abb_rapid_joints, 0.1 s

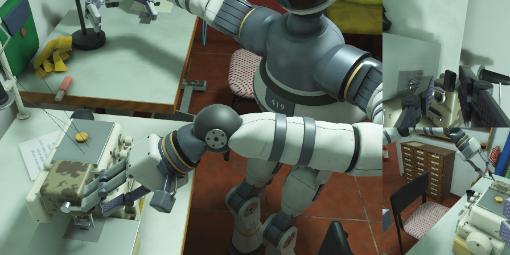R joints 146 90 83 105 -24 -72 125, 347 -259 339, 26 92 -30, 96 -25 9, 120. L joints 131 32 79 82 92 44 110, 622 62 240, 64 -45 -62, 50 -36 79, 30. Torso joints 399. Camera 770 451 755, -49 -56 -67, -76 65 1
T_ROB_R: MoveAbsJ [146.1,90.4,82.8,105.3,-24.3,-72.0,124.6], vmax, fine, tool0;
T_ROB_R: g_MoveTo 120.0;
T_ROB_L: MoveAbsJ [130.8,31.9,79.5,82.1,92.5,44.3,110.2], vmax, fine, tool0;
T_ROB_L: g_MoveTo 30.4;
Set_torso [399.3];

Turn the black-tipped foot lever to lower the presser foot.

T_ROB_L: MoveAbsJ [130.1,34.2,78.4,85.5,89.9,42.0,112.3], vmax, fine, tool0;
